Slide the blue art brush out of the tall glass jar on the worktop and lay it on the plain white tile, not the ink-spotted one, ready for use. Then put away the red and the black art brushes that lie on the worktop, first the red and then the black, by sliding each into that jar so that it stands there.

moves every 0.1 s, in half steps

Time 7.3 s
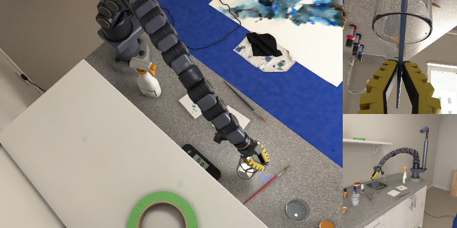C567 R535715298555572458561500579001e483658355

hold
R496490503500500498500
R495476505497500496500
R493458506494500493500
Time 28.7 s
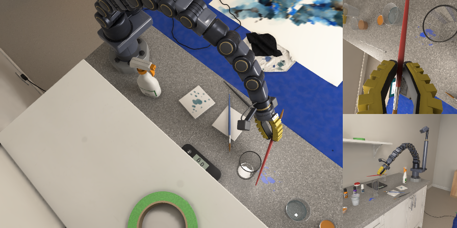C567 R542702314530575441438563547007e494642372

R475448489518544451500
R479450488518544449500
R479458486520542449500
R477464486522542448500
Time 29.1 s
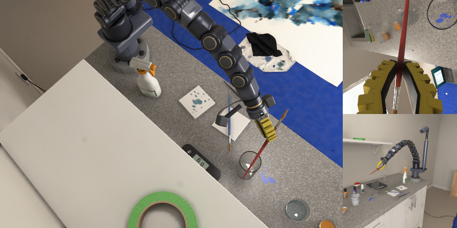C567 R537691312538570439484570570007e486634372

R479470486524540448500
R480476484524538450500
R482482483526538450500
R485486485526538450500
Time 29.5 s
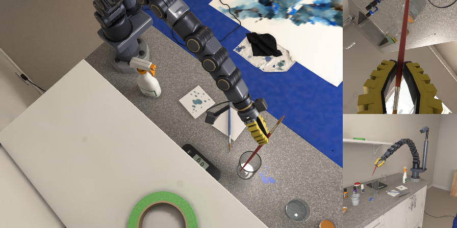C567 R532686309546564439532552579007e480631371

R483492485528536449500
R487496486528534449500
R489500486525530456500
R491504486523524463500
